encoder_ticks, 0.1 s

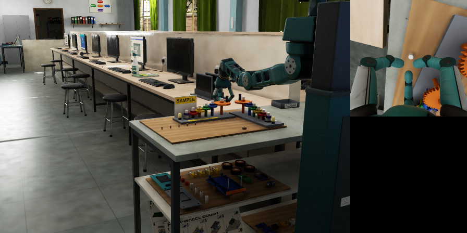R joints 3 67 41 -9 -64 -167, 758 -57 837, 10 -2 -99, -96 27 -10, 23, tips 0 -20 136, 17 10 136, -18 10 137. Torso joints 474. Base. Camera -960 968 1241, 89 -38 -24, -40 -92 0
2086,2816,2514,1943,1325,149,23,0,-20,136,17,10,136,-18,10,137,474,0,0,2048

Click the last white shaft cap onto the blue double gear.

2089,2795,2482,1955,1380,145,24,0,-20,136,17,10,136,-18,10,137,474,0,0,2048
